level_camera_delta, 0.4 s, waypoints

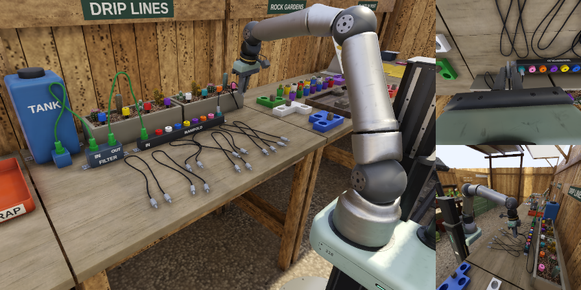R 104 329 1070, -11 98 18, -73 4 -68, 12. Camera 495, 1 48 88, 100 -2 0

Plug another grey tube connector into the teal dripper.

R404468538539506538489
